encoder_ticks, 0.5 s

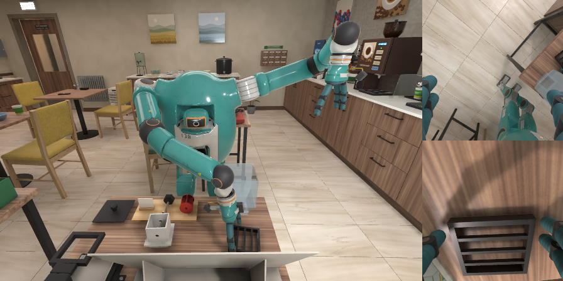R joints 89 3 -84 47 87 -63 -109, 494 152 23, 4 19 -98, -99 16 -1, 114, tips 0 -66 146, 12 65 147, -12 65 147. L joints 107 120 -73 108 -66 109 -39, 283 494 404, 0 0 -100, 58 -82 0, 126, tips 0 75 145, 12 -74 147, -12 -74 147. Torso joints 475. Base. Camera 999 91 601, -91 -3 -41, -2 100 -2
3060,2079,1092,2587,3039,1327,814,114,0,-66,146,12,65,147,-12,65,147,3266,3414,1213,3279,1295,3290,1603,126,0,75,145,12,-74,147,-12,-74,147,475,0,0,2048

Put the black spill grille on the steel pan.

3055,2074,1091,2577,3036,1332,809,99,0,-59,146,12,59,146,-12,59,147,3266,3414,1213,3279,1295,3290,1603,126,0,75,145,12,-74,147,-12,-74,147,475,0,0,2048
